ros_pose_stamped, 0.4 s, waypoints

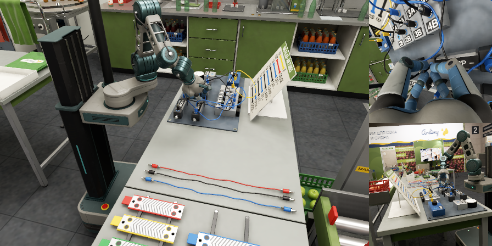R 453 89 928, 24 52 -82, -88 -22 -41, 12, tips 0 -19 156, 12 0 154, 0 12 154, -19 0 156. Base. Camera 572 -1043 1584, -14 80 -59, 99 17 -1
pose: {position: {x: 0.4529, y: 0.0887, z: 0.9280}, orientation: {x: -0.781, y: 0.546, z: 0.052, w: 0.299}}
gripper: {position: 0.0121}
thumb: {thumb_x: 0.0000, thumb_y: -0.0192, thumb_z: 0.1565}
index: {index_x: 0.0122, index_y: 0.0000, index_z: 0.1541}
middle: {middle_x: 0.0000, middle_y: 0.0119, middle_z: 0.1538}
ring: {ring_x: -0.0186, ring_y: 0.0000, ring_z: 0.1564}
base: {forward: 0.0000, left: 0.0000, turn_left: 0.000}

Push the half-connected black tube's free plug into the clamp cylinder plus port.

pose: {position: {x: 0.4529, y: 0.0888, z: 0.9239}, orientation: {x: -0.780, y: 0.547, z: 0.053, w: 0.298}}
gripper: {position: 0.0000}
thumb: {thumb_x: 0.0000, thumb_y: -0.0079, thumb_z: 0.1516}
index: {index_x: 0.0024, index_y: 0.0000, index_z: 0.1490}
middle: {middle_x: 0.0000, middle_y: 0.0021, middle_z: 0.1487}
ring: {ring_x: -0.0023, ring_y: 0.0000, ring_z: 0.1483}
